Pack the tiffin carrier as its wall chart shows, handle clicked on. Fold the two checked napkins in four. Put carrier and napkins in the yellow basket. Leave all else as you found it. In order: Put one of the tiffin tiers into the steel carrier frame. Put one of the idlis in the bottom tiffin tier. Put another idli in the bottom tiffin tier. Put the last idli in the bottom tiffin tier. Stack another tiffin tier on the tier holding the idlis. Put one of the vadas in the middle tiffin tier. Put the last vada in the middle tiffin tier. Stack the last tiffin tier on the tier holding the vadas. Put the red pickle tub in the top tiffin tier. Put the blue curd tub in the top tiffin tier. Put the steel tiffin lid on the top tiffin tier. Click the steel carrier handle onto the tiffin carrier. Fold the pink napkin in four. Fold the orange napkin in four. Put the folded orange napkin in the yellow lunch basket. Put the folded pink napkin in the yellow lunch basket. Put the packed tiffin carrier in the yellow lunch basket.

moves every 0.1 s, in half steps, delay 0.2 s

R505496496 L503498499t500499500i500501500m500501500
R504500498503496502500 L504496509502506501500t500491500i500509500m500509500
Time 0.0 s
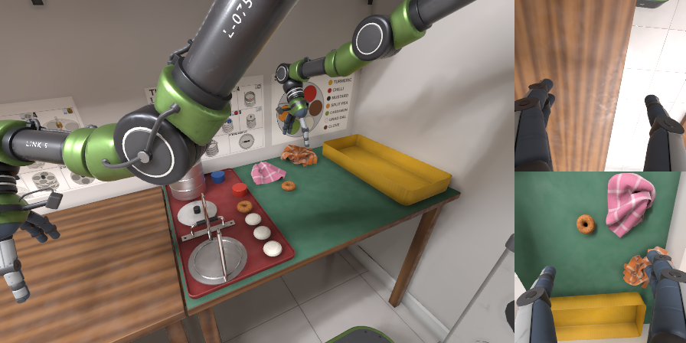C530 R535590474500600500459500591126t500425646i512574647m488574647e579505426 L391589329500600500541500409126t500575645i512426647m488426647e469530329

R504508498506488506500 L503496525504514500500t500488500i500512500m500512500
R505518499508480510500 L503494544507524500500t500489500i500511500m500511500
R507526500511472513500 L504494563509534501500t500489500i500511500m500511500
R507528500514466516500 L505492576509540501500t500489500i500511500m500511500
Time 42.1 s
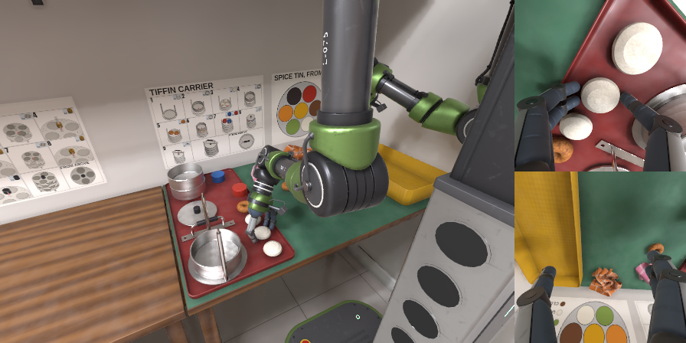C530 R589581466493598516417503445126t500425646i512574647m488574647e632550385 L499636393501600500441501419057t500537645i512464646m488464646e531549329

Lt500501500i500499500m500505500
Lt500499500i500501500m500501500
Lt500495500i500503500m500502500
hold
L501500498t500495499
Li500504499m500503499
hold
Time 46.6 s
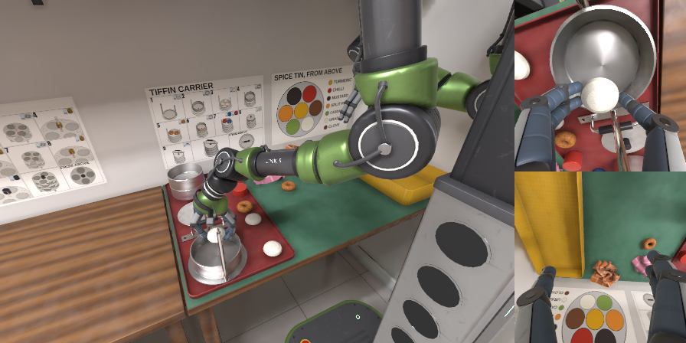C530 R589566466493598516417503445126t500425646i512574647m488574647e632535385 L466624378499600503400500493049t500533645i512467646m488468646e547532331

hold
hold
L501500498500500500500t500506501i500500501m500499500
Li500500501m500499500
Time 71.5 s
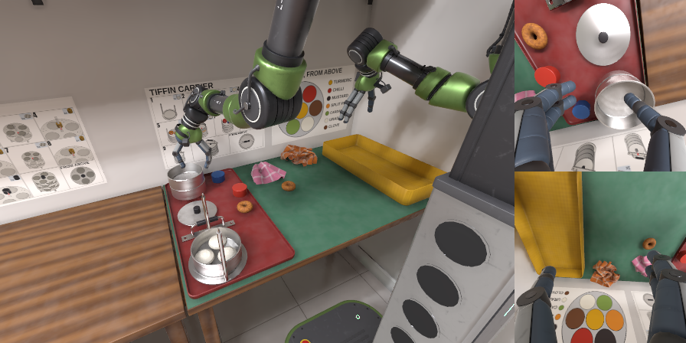C530 R589566466493598516417503445126t500425646i512574647m488574647e633535385 L437600445501600500400501500069t500544645i512457646m488458647e506529375

L443506552502524501500
L469502528
hold
hold
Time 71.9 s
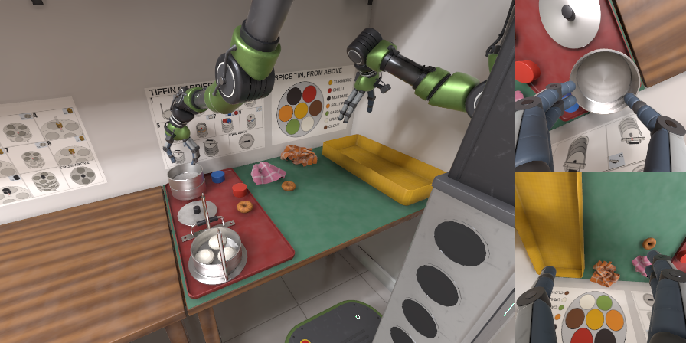C530 R588566466493598516417503445126t500425646i512574647m488574647e633535385 L425602457501600500402501518069t500544645i512457646m488458647e494519388

hold
hold
hold
R501504498 L501504498
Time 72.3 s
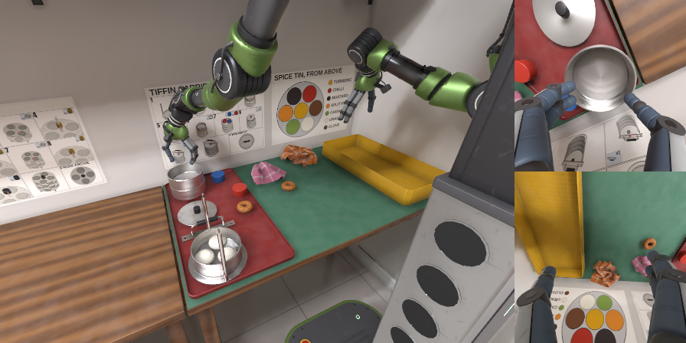C530 R589566466493598516417503445126t500425646i512574647m488574647e633535385 L424602458500600500402500519069t500544645i512457646m488458647e492517390

R501516498e499518502 L501516498500502500500e498514503
R501534498e499536502 L501534498e498532503
R503552499e499550502 L501552498e498546503
R503564499e500554500 L503562499e496548507
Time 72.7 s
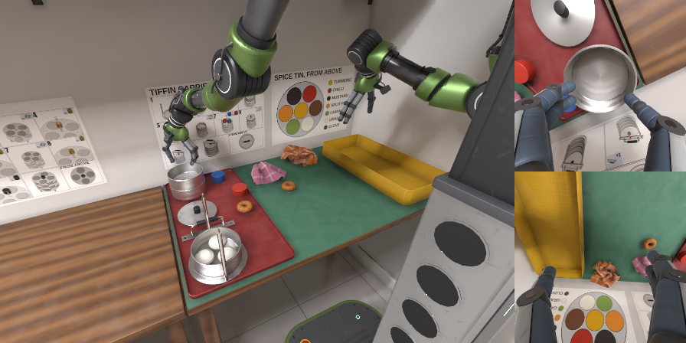C530 R589567466493598516417503445126t500425646i512574647m488574647e633536385 L423604458500600500402500519069t500544645i512457646m488458647e491518390

R503562499e500554500 L503558499e496548507
R501558498e500554500 L503556499e497548505
R501548498e498554503 L501548498e499552502
R501536498e495552504 L501536498e504554498
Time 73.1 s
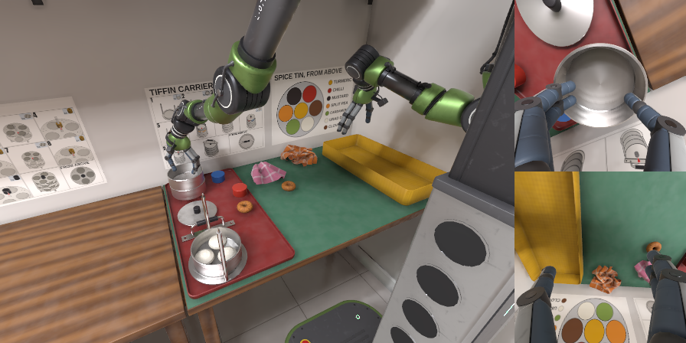C530 R589577466493598516417503445126t500425646i512574647m488574647e633544385 L424614458500600500402500520069t500544645i512457646m488458647e491526391

hold
hold
hold
hold
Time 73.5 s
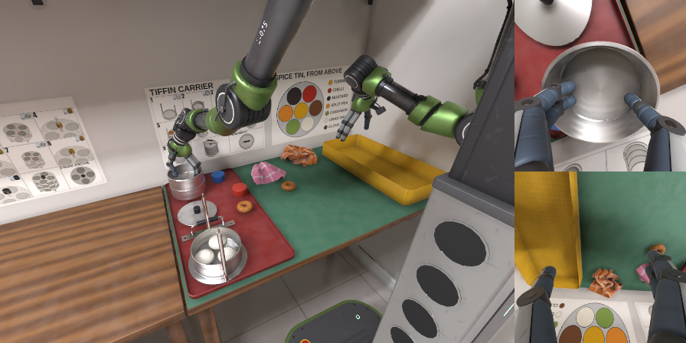C530 R589583466493598516417503445126t500425646i512574647m488574647e633552385 L423620458500600500402500520069t500544645i512457646m488458647e491534390

L504504498
L503508499
L503512499499498502500
L501512498
L503510499
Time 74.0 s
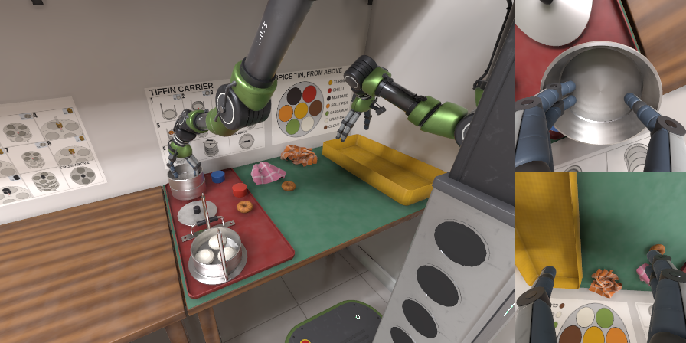C530 R589583466493598516417503445126t500425646i512574647m488574647e633553385 L424621458500600500402500519069t500544645i512457646m488458647e491535390

hold
hold
hold
Lt500504500i500496500m500495500
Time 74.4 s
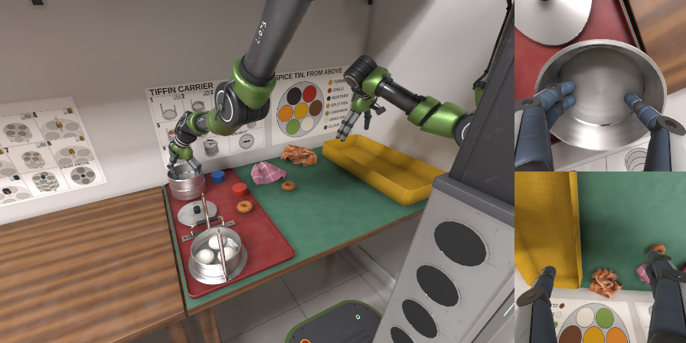C530 R589583466493598516417503445126t500425646i512574647m488574647e633553385 L424622458500600500402500519069t500544645i512457646m488458646e491534392

Lt500510500i500490500m500488500
Lm500486500
L502498497m500487500
Lt500507500i500493500m500488499
Lt500508500m500488499
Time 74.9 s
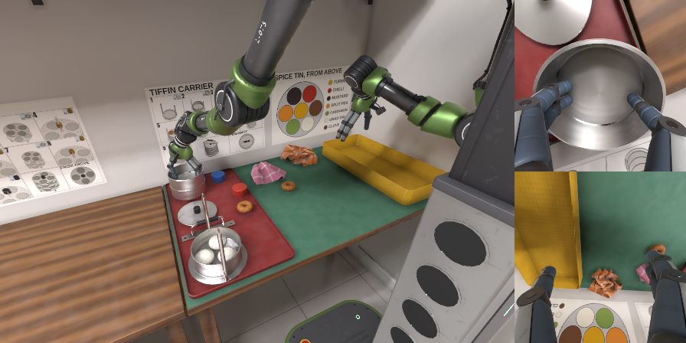C530 R589583466493598516417503445126t500425646i512574647m488574647e633553385 L424622458500600500402500519079t500548646i512452647m488452647e491534392

Lt500509499i500493499
Lt500510498i500493499m500488498
Lt500511498i500492499m500488498
Lt500512498m500487498
Lt500513498i500491499
Lt500514497i500491498m500486497
Lt500515497i500490498
Lt500516497i500489498m500485497
Lt500517497m500484497
Lt500518497i500488498
Lt500519496i500487497m500483496
Lt500520495
Lt500521495i500486497m500482496
Li500485497m500481496
Lt500523495i500484497
Lm500480495
Lt500524494i500483496m500479495
Lt500525494i500482496
Lt500526493m500478495
L501496498t500527493i500481496
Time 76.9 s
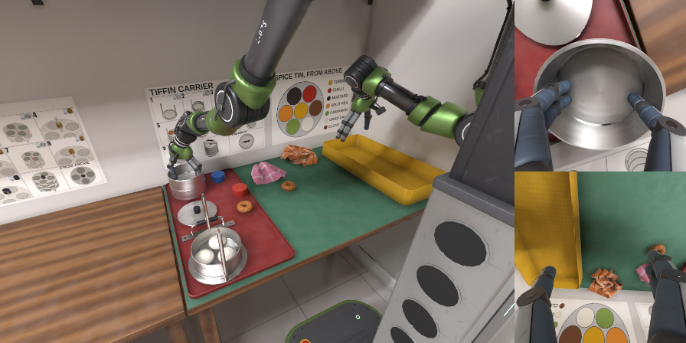C530 R589583466493598516417503445126t500425646i512574647m488574647e633553385 L424622458500600500402500519081t500549646i512451647m488451647e491534391

L501492498i500480495m500477494
L501486498t500528492m500476494
L501478498t500529492i500479495
L503472499t500530491m500475493
L504472498i500478494
L504474498i500477494m500474493
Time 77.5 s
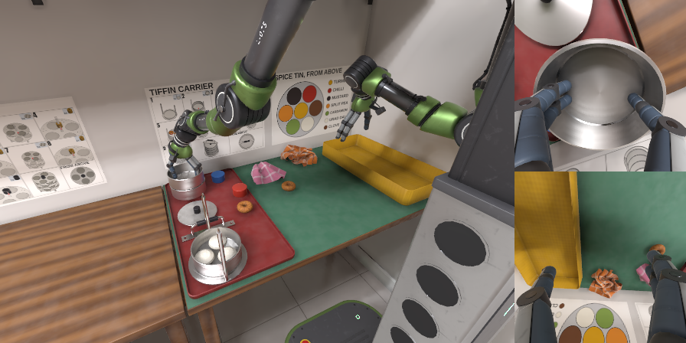C530 R588583466493598516417503445126t500425646i512574647m488574647e633553385 L424621458500600500402500519081t500549646i512451647m488451647e491534391

L501478498t500531491i500476494
L501484498m500473492
Li500475493m500472492
Li500474493
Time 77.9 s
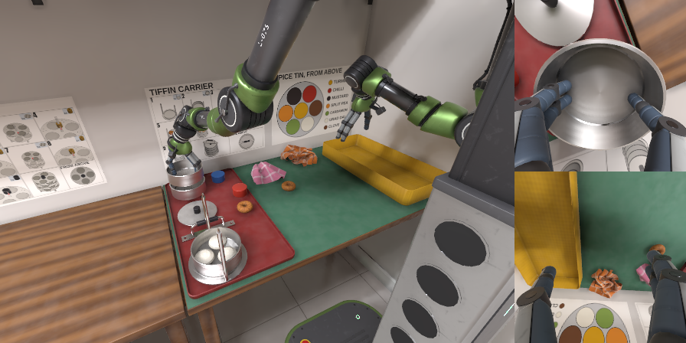C530 R589583466493598516417503445126t500425646i512574647m488574647e633553385 L424617458500600500402500519081t500549646i512451647m488451647e493536389

Lt500532491m500471492
Li500473493m500471491
Li500473492m500470491
Li500472492
Lm500469491
L503496499i500471491m500469490
Lt500533491m500468490
Li500470491
Li500470491m500467489
Lt500533490i500470491
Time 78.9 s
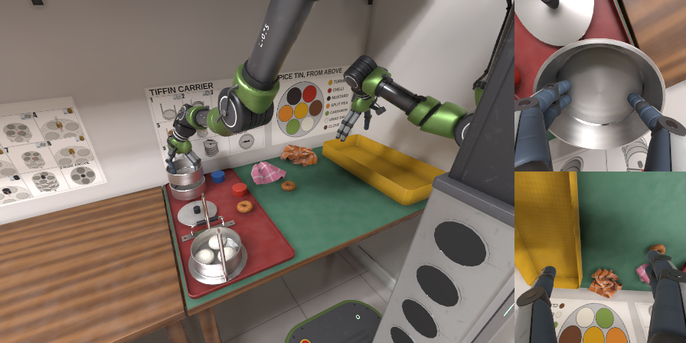C530 R589583466493598516417503445126t500425646i512574647m488574647e633553385 L424616458500600500402500519082t500549647i512450647m488450647e493536389

Li500469491m500467489
Li500469490m500467489
L502492497
L505476491500498500500i500468490m500466489
L510456483500494500500t500533490m500466488
L517430473500488500500
L521412461500484500500i500468489m500465488
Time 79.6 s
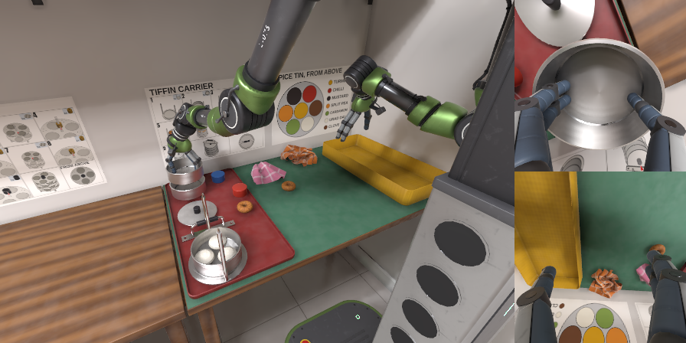C530 R588583466493598516417503445126t500425646i512574647m488574647e633553385 L424614457500600500402500518082t500549647i512450647m488450647e493537388

L529408449500480500500i500467489
L534414436500476500500
L539426425500472500500m500465488
L544438417500466500500i500467489
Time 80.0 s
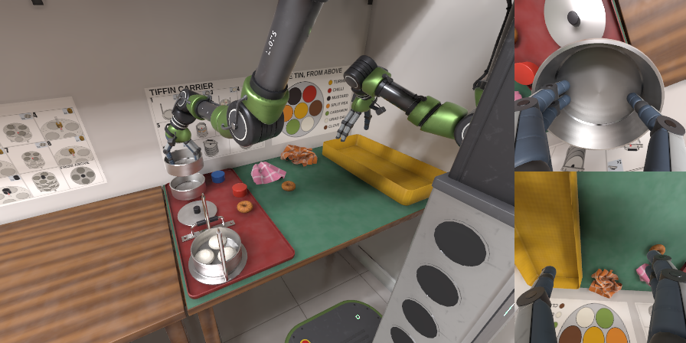C530 R589583466493598516417503445126t500425646i512574647m488574647e633553385 L427601451499600500400499509082t500548647i512449647m488449647e498541382

L546450409498464499500
L549458404498462499500
L551462402498464499500i500466489m500464488
L551464402498464499500m500464487
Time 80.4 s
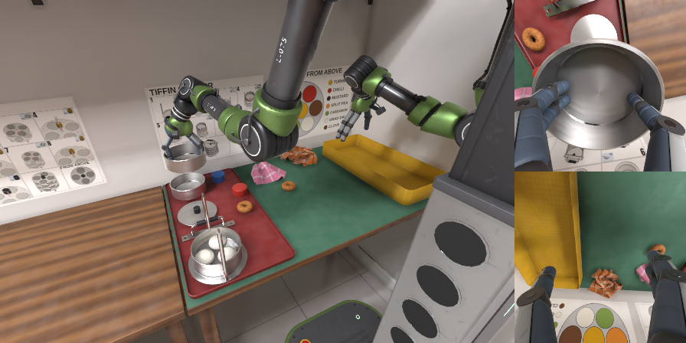C530 R589583466493598516417503445126t500425646i512574647m488574647e633553385 L434591437499600500400499490082t500548647i512449647m488449647e505547373

L551468402500464500500
L552470400500464500500
L550476399500464500500i500466488
L551480398498464499500m500464487
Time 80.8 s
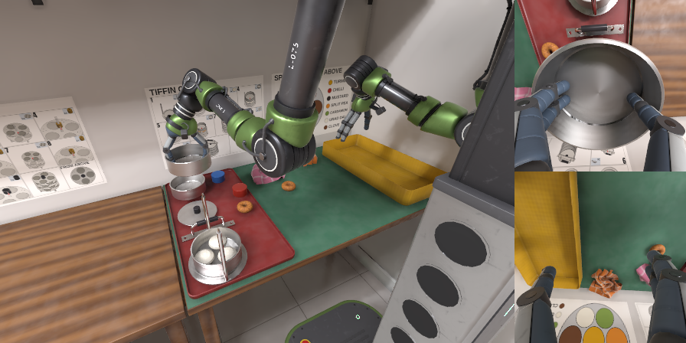C530 R589583466493598516417503445126t500425646i512574647m488574647e633553385 L442585421499600501405499470082t500548647i512449647m488449647e512551363

L551488398498464499500
L551492398498464499500t500534490i500466488m500464487
L549496396498466499500
L549498396498466499500i500466488
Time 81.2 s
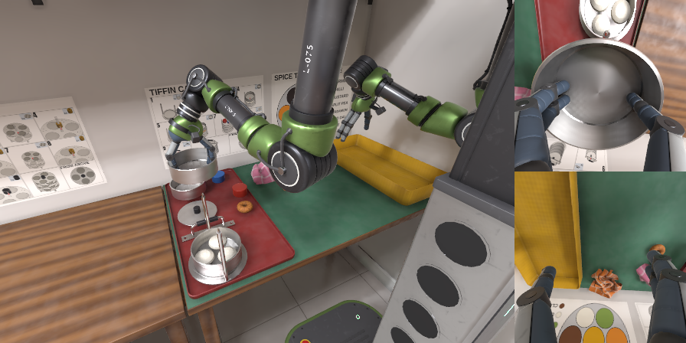C530 R589583466493598516417503445126t500425646i512574647m488574647e633553385 L451582405499600500413500451082t500547647i512448647m488448647e520553353

L549500396498464499500
L551502398500464500500
L550504399500466500500i500466488
L547506404500472500500
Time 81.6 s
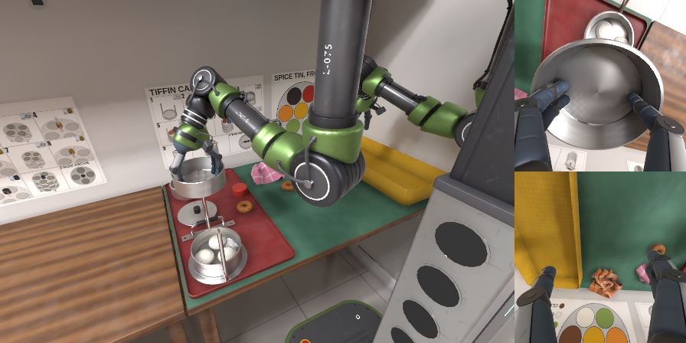C530 R589583466493598516417503445126t500425646i512574647m488574647e632553385 L459582388500600500424500435082t500547647i512448647m488448647e530553343

L539508421498478499500t500535490
L529508441498486499500m500464487
L519506465498492499500i500465488
hold
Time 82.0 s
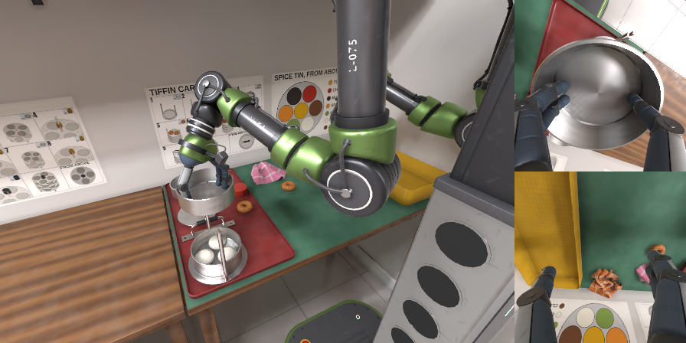C530 R589583466493598516417503445126t500425646i512574647m488574647e632553385 L466584373500600500435500424082t500547647i512448647m488448647e541551334

hold
hold
hold
hold
L501500498
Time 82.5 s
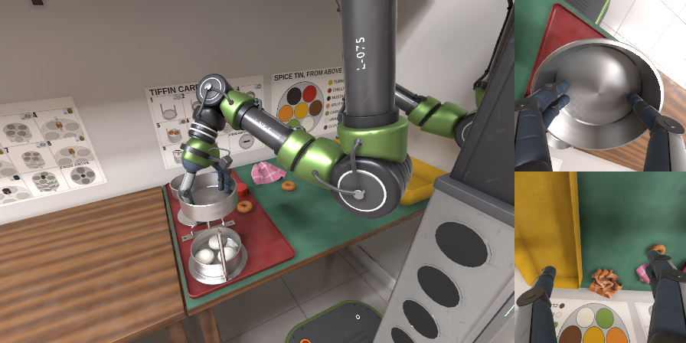C530 R589583466493598516417503445126t500425646i512574647m488574647e632553385 L467584370500600500437500422082t500547647i512448647m488448647e544550332

L499502497
L496506495
L494510494502500501500t500536490
L496512495
L499512497
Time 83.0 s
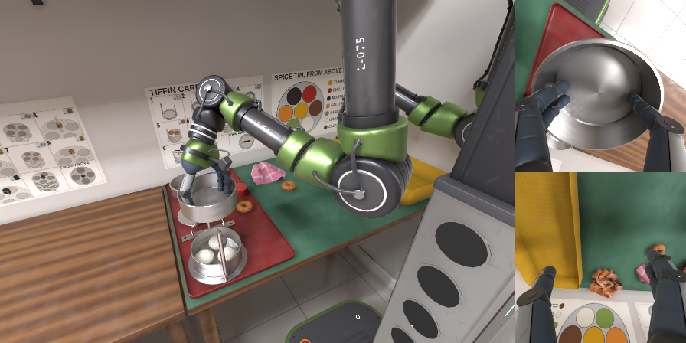C530 R589583466493598516417503445126t500425646i512574647m488574647e632553385 L467585370500600500437500422082t500547647i512448647m488448647e544550333

L501512498
L501512498500498500500
L501514498
L501514498
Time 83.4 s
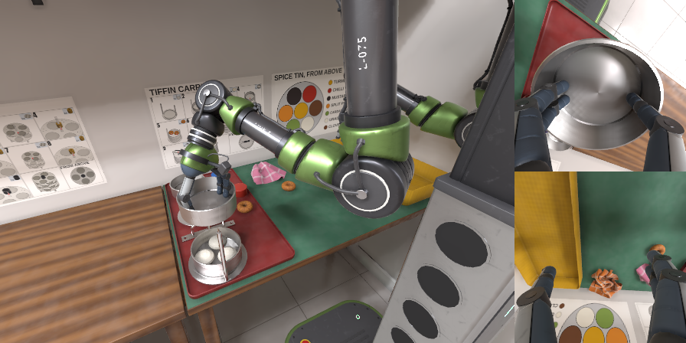C530 R589583466493598516417503445126t500425646i512574647m488574647e632553385 L466587370500600500437500422082t500547647i512448647m488448647e545550332

L501514498
L501512498500498500500t500535490
L501512498
L501514498i500465489
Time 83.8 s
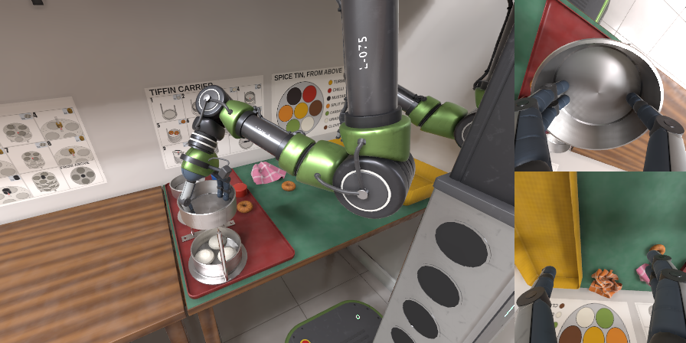C530 R589583466493598516417503445126t500425646i512574647m488574647e632553385 L466590370500600500438500422082t500547647i512448647m488448647e545550332

L500514500500498500500m500464488
L501514498
L501512498
L501512498500498500500
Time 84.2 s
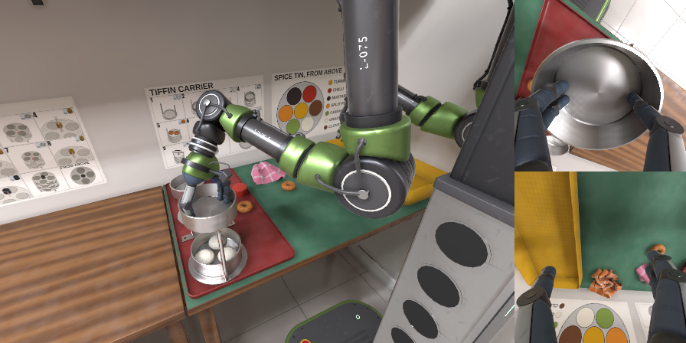C530 R589583466493598516417503445126t500425646i512574647m488574647e632553385 L466593370500600500439500421083t500547647i512447647m488447647e545550332

L501512498
L501514498
L501514498
L501514498500498500500t500535490i500467489
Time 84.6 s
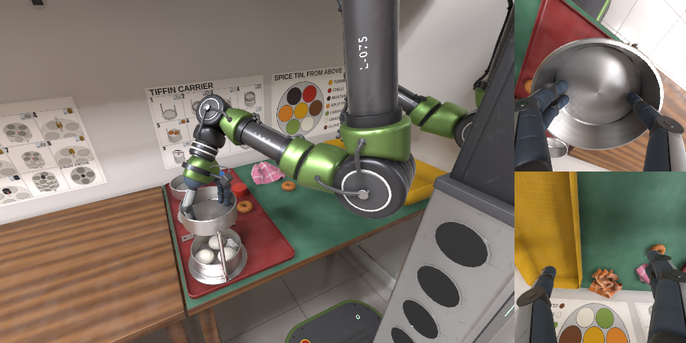C530 R589583466493598516417503445126t500425646i512574647m488574647e632553385 L466595369500600500440500420083t500547647i512447647m488447647e545550332

L501512498m500466488
L501512498i500468489
L501512498502498501500
L501514498
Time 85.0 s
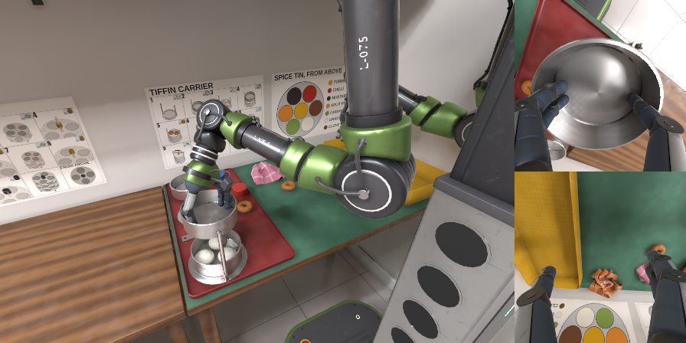C530 R589583466493598516417503445126t500425646i512574647m488574647e632553385 L466597369500600500440500420083t500547647i512447647m488447647e545550332

hold
Lm500467488
Li500469489
Lt500534490
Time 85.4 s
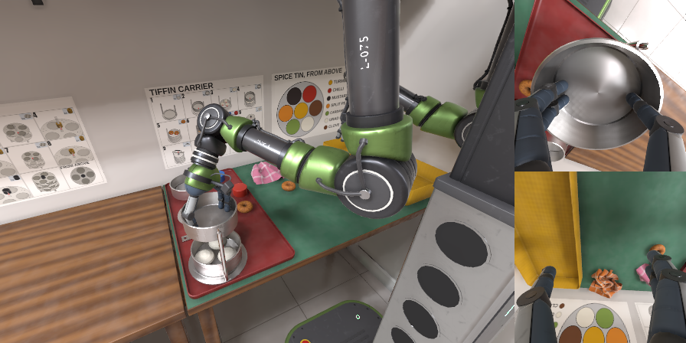C530 R589583466493598516417503445126t500425646i512574647m488574647e632553385 L466600369500600500441500419083t500547647i512447647m488447647e546550332

Lm500467489
hold
L503506499i500470490m500468489
L503520499500498500500
L501538498500496500500
L501554498500494500500
L500564500500494500500i500471490
L501568498500494500500m500469489
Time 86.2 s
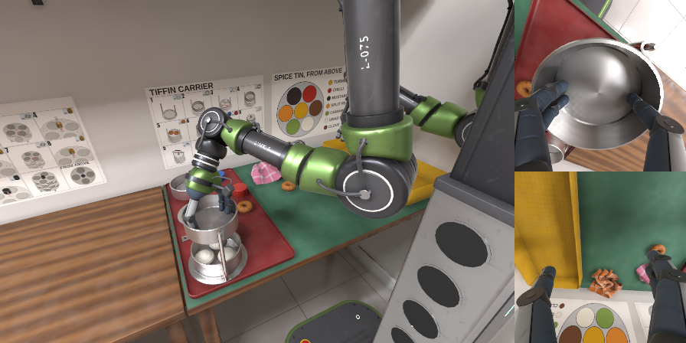C530 R589583466493598516417503445126t500425646i512574647m488574647e632553385 L466603370500600500442500419083t500547647i512447647m488447647e546550332

L501562498t500535490
L501550498500496500500
L501532498
L501516498i500472490
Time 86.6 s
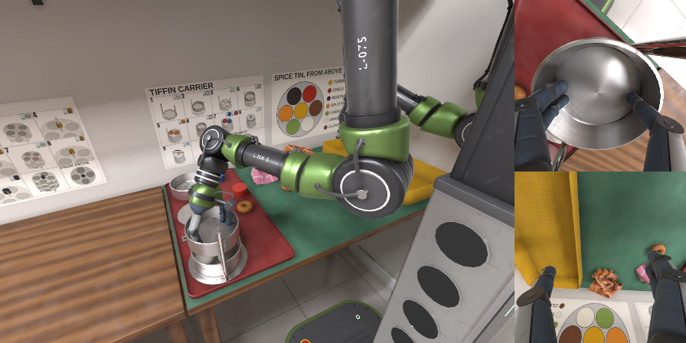C530 R589583466493598516417503445126t500425646i512574647m488574647e632553385 L466614370500600500444500417083t500547647i512447647m488447647e545550332

Lm500470489
Lm500470490
hold
hold
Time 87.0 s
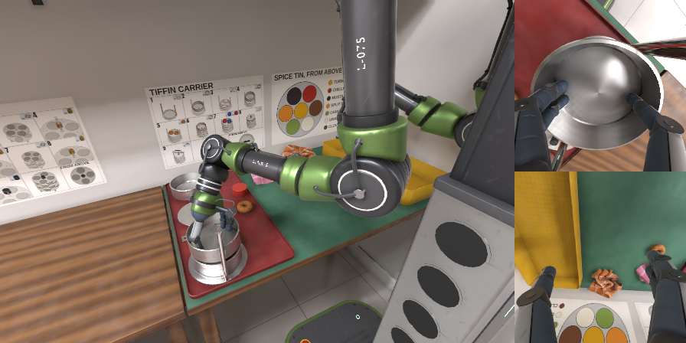C530 R589583466493598516417503445126t500425646i512574647m488574647e632553385 L466618370500600500445500416083t500547647i512447647m488447647e544550333

L503500499i500472491
L502504501m500471490
L502506501
L500508500i500473491
L501508498
L501508498
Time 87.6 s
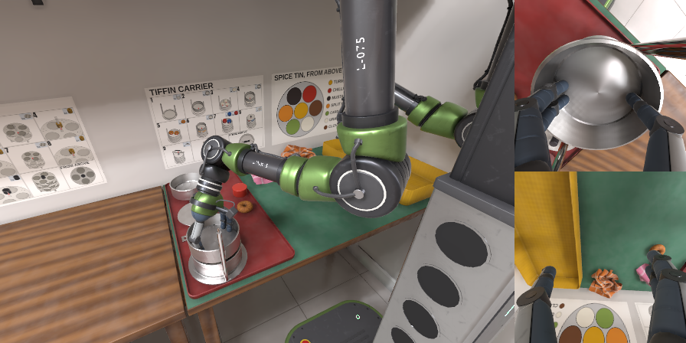C530 R589583466493598516417503445126t500425646i512574647m488574647e632553385 L466619370500600500445500416083t500547647i512447647m488447647e544550333

L501508498
L500508500m500472490
L500510500
L501510498
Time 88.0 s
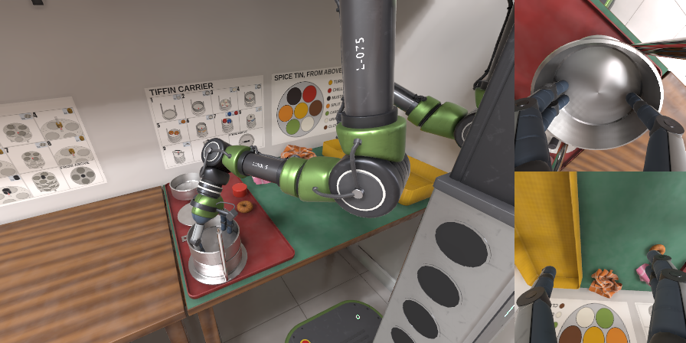C530 R589583466493598516417503445126t500425646i512574647m488574647e632553385 L466620370500600500445500416083t500547647i512447647m488447647e544550333

L501510498i500474491
L501500498
L501498498m500471491
hold
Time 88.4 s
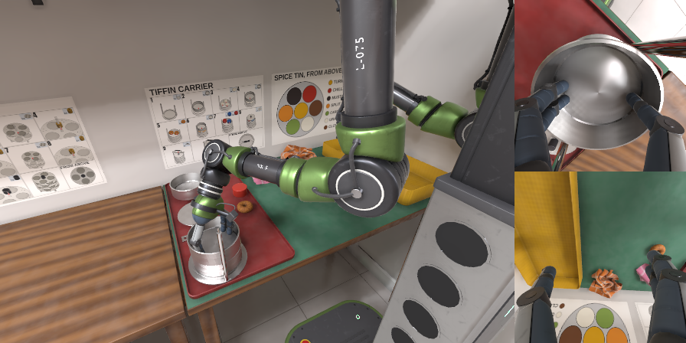C530 R589583466493598516417503445126t500425646i512574647m488574647e632553385 L466621370499600499445499416082t500547647i512448647m488448647e543550333

hold
hold
hold
Lt500521495i500484496m500483495
Lt500504498i500500499m500499499
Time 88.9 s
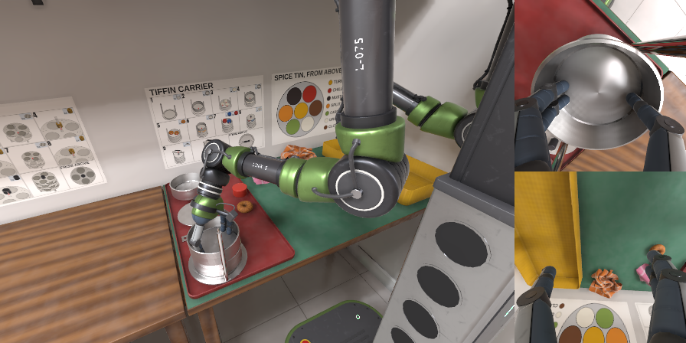C530 R589583466493598516417503445126t500425646i512574647m488574647e632553385 L466621370500600500445500416082t500547647i512448647m488448647e544551333

Lt500500499i500504500m500503500
Lt500499499i500505500m500505500
Li500506500m500505500
Lt500499500m500505500
Li500501500m500501500
Lt500484498i500511500m500511500
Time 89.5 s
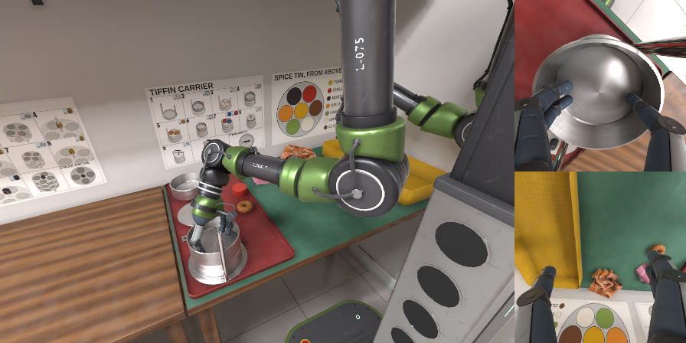C530 R589583466493598516417503445126t500425646i512574647m488574647e632553385 L466621370500600500445500416074t500545646i512454646m488453647e544551333

Lt500471494i500521498m500521498
Lt500502500i500501500m500501500
hold
Li500489501
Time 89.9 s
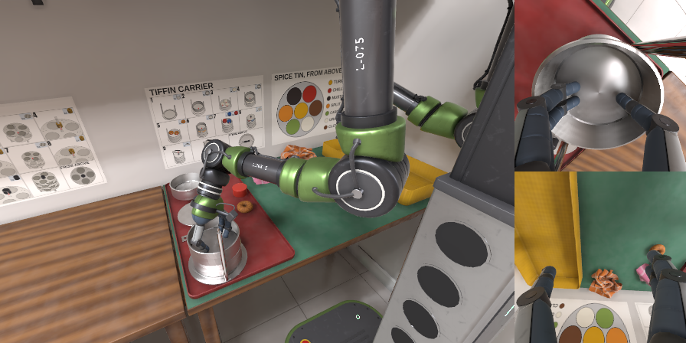C530 R589583466493598516417503445126t500425646i512574647m488574647e632553385 L466621370500600500445500416042t500526643i512468646m488467646e544551333

hold
hold
L501502498
hold
hold
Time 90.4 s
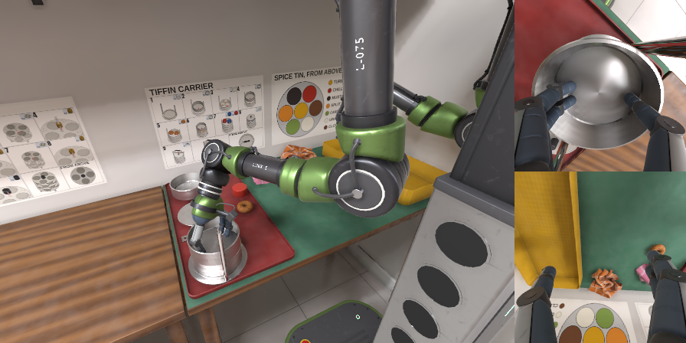C530 R589583466493598516417503445126t500425646i512574647m488574647e632553385 L466621370500600500445500416069t500543646i512458647m488457647e544551333

hold
L501488498
L503474499i500499500
L503456502
L507446504
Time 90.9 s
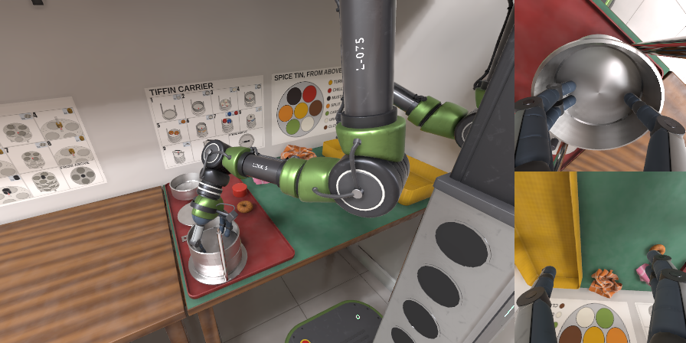C530 R589583466493598516417503445126t500425646i512574647m488574647e632553385 L466621370500600500445500416069t500544646i512457647m488457647e544550333

L512442507
L518444513
L517454515
L515466514
